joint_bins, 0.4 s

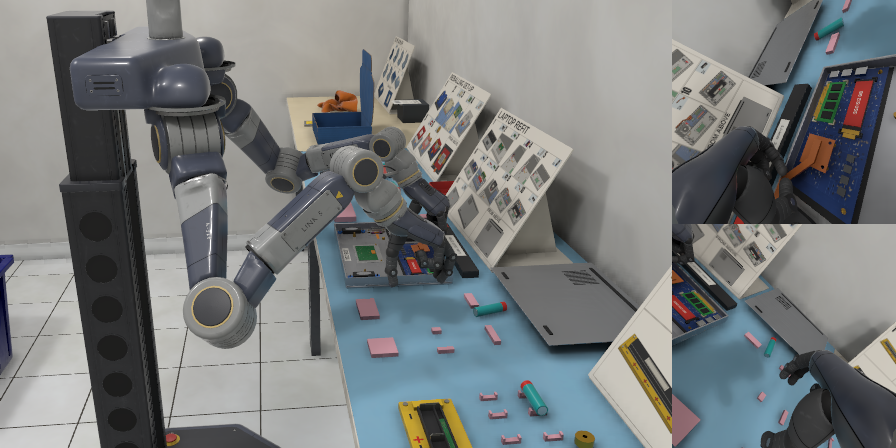R joints 71 47 -65 116 46 -89 10, 458 -275 113, 1 0 -100, 98 18 1, 68, tips 15 5 124, 24 89 125, 6 88 125, -10 40 66, -22 39 59. L joints 30 46 -60 85 36 -72 -4, 568 103 25, 4 11 -99, -80 59 4, 0, tips 18 -35 107, 19 -54 109, 7 -45 64, -11 -42 58, -22 -41 52. Torso joints 529. Base. Camera 219 -1321 620, 9 93 -36, 100 -10 0

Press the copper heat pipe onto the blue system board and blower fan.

128 128 128 128 128 128 128 182 128 128 128 128 128 128 128 128 128 128 128 128 128 128 128 130 124 127 130 125 132 127 2 128 128 128 128 128 128 128 128 128 128 128 128 128 128 128 128 128 128 128
